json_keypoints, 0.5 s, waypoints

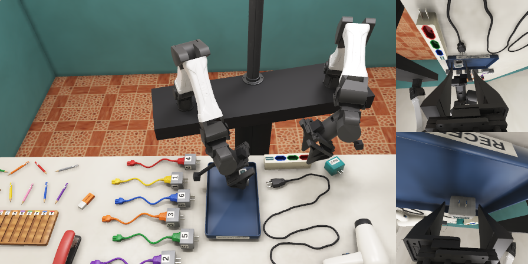R 420 -156 24, 6 63 -78, -100 7 -1, 75. L 455 49 141, -3 -69 -72, 100 -5 0, 50. Camera 1106 -318 1028, -68 4 -73, 14 99 -8
{"right": {"points": [413.1, -231.8, 117.0, 467.0, -160.0, 24.4, 372.6, -152.9, 23.4]}, "left": {"points": [458.7, 131.4, 227.9, 489.5, 46.8, 141.1, 419.6, 50.5, 141.0]}}

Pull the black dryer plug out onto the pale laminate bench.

{"right": {"points": [415.6, -239.4, 186.6, 473.4, -167.2, 96.6, 379.1, -160.0, 91.6]}, "left": {"points": [458.5, 131.4, 227.9, 489.5, 46.9, 141.1, 419.6, 50.5, 140.9]}}
